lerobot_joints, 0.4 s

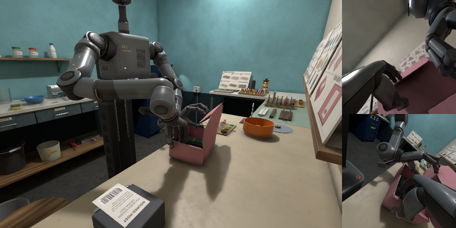R joints 33 45 -35 87 90 -77 -69, 552 -188 897, 0 1 -100, -11 99 1, 27, tips 17 25 124, 25 68 124, 6 68 125, -14 68 121. L joints 34 12 -77 57 -82 -85 128, 595 -34 964, 97 10 -20, -20 -3 -98, 49, tips 17 -13 123, 26 -77 125, 6 -80 124, -16 -81 121. Torso joints 745. Base. Camera 902 -670 1204, -58 76 -30, 80 61 -1
{"right_j1.pos": 33.2, "right_j2.pos": 45.5, "right_j3.pos": -34.5, "right_j4.pos": 86.7, "right_j5.pos": 90.1, "right_j6.pos": -77.1, "right_j7.pos": -69.1, "right_grip.pos": 28, "right_thumb_x.pos": 16.9, "right_thumb_y.pos": 25.2, "right_thumb_z.pos": 123.8, "right_index_x.pos": 25.4, "right_index_y.pos": 68.1, "right_index_z.pos": 124.4, "right_middle_x.pos": 5.6, "right_middle_y.pos": 68.3, "right_middle_z.pos": 125.0, "right_ring_x.pos": -14.5, "right_ring_y.pos": 68.1, "right_ring_z.pos": 121.2, "left_j1.pos": 34.1, "left_j2.pos": 11.7, "left_j3.pos": -76.9, "left_j4.pos": 57.4, "left_j5.pos": -81.5, "left_j6.pos": -85.3, "left_j7.pos": 128.3, "left_grip.pos": 51, "left_thumb_x.pos": 16.6, "left_thumb_y.pos": -12.7, "left_thumb_z.pos": 123.5, "left_index_x.pos": 26.3, "left_index_y.pos": -76.7, "left_index_z.pos": 124.6, "left_middle_x.pos": 5.6, "left_middle_y.pos": -80.2, "left_middle_z.pos": 124.4, "left_ring_x.pos": -15.7, "left_ring_y.pos": -81.3, "left_ring_z.pos": 121.2, "t1.pos": 744.7, "forward.pos": 0.0, "left.pos": 0.0, "turn_left.pos": 0.0}

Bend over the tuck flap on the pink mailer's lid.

{"right_j1.pos": 33.2, "right_j2.pos": 45.4, "right_j3.pos": -34.5, "right_j4.pos": 86.7, "right_j5.pos": 90.1, "right_j6.pos": -77.1, "right_j7.pos": -69.2, "right_grip.pos": 27, "right_thumb_x.pos": 16.9, "right_thumb_y.pos": 25.0, "right_thumb_z.pos": 123.8, "right_index_x.pos": 25.4, "right_index_y.pos": 67.6, "right_index_z.pos": 124.5, "right_middle_x.pos": 5.6, "right_middle_y.pos": 67.4, "right_middle_z.pos": 124.4, "right_ring_x.pos": -14.8, "right_ring_y.pos": 68.5, "right_ring_z.pos": 121.1, "left_j1.pos": 31.9, "left_j2.pos": 17.1, "left_j3.pos": -78.2, "left_j4.pos": 72.8, "left_j5.pos": -80.8, "left_j6.pos": -87.7, "left_j7.pos": 118.6, "left_grip.pos": 52, "left_thumb_x.pos": 17.2, "left_thumb_y.pos": -11.8, "left_thumb_z.pos": 123.1, "left_index_x.pos": 26.2, "left_index_y.pos": -80.4, "left_index_z.pos": 124.6, "left_middle_x.pos": 5.6, "left_middle_y.pos": -77.9, "left_middle_z.pos": 123.9, "left_ring_x.pos": -15.9, "left_ring_y.pos": -81.2, "left_ring_z.pos": 121.2, "t1.pos": 745.0, "forward.pos": 0.0, "left.pos": 0.0, "turn_left.pos": 0.0}
